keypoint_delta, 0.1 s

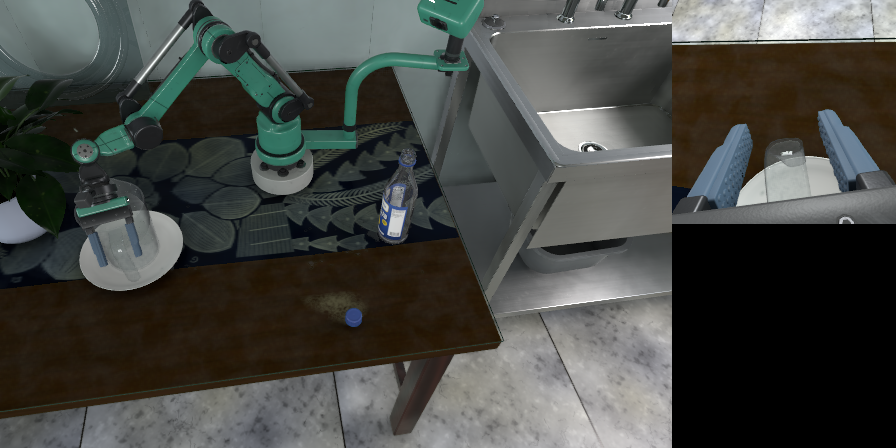R -353 670 462, 27 71 -65, -93 0 -38, 46. Camera 800, 2 78 63, 100 -3 0

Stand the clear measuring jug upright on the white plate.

R500500500504500502496500498
